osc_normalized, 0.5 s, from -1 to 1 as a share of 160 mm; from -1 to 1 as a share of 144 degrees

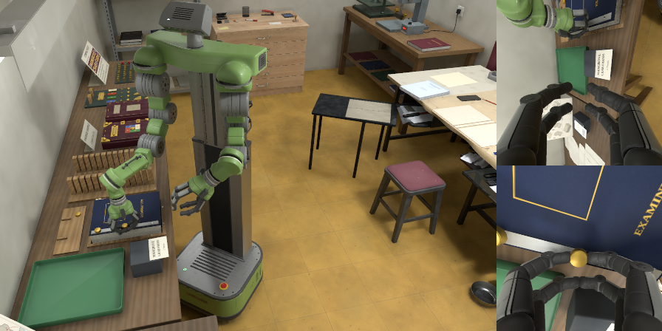R 484 -101 44, 2 4 -100, -84 54 1, 18, tips 20 -17 130, 18 17 129, -18 6 126, -18 -7 126. L 472 186 278, 46 -59 -67, -41 52 -75, 20, tips 18 18 147, 18 -18 146, -18 -18 146, -18 18 147. Base. Camera 1285 895 1208, -72 -38 -58, -46 89 -1

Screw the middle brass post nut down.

[0.044, -0.099, 0.000, 0.001, 0.000, -0.395, 0.95, 0.000, -0.029, 0.023, 0.000, 0.043, 0.032, 0.000, 0.038, 0.029, 0.000, -0.041, 0.029, 0.000, 0.000, 0.000, 0.000, 0.000, 0.000, 0.69, 0.000, 0.000, 0.000, 0.000, 0.000, 0.000, 0.000, 0.000, 0.000, 0.000, 0.000, 0.000, 0.000, 0.000, 0.000]
